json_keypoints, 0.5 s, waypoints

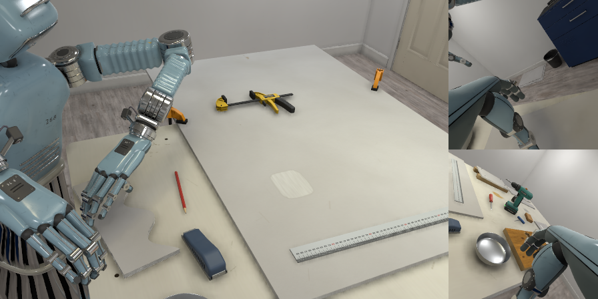R 549 -360 1050, 0 0 -100, 100 -6 0, 108, tips 16 23 126, 25 155 127, 7 155 127, -11 156 122, -28 156 103. L 435 -98 911, 3 -1 -100, 17 99 -1, 108, tips 17 -36 127, 25 -163 124, 7 -171 125, -15 -186 110, -35 -168 90. Camera 965 -702 1590, -31 76 -57, 92 40 2
{"right": {"points": [548.6, -359.9, 1170.1, 484.9, -356.2, 1050.1, 612.7, -363.4, 1050.2], "thumb": [16.1, 22.8, 126.3], "index": [24.9, 155.2, 127.3], "middle": [6.5, 155.1, 127.3], "ring": [-11.4, 155.8, 122.5], "little": [-28.0, 155.9, 103.0]}, "left": {"points": [431.0, -96.2, 1031.0, 445.3, -34.5, 910.7, 424.0, -160.7, 911.4], "thumb": [16.5, -35.5, 127.2], "index": [25.0, -163.1, 124.4], "middle": [6.7, -171.5, 125.4], "ring": [-15.1, -185.9, 109.6], "little": [-35.4, -168.0, 89.8]}}

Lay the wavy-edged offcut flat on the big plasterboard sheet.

{"right": {"points": [548.9, -359.7, 1170.4, 485.2, -356.1, 1050.3, 613.0, -363.2, 1050.5]}, "left": {"points": [427.9, -97.3, 978.6, 447.0, -31.4, 861.2, 423.2, -157.1, 856.5], "thumb": [16.7, -35.9, 127.1], "index": [24.9, -163.2, 124.3], "middle": [6.7, -171.6, 125.4], "ring": [-15.0, -185.9, 109.6], "little": [-35.4, -168.1, 89.6]}}
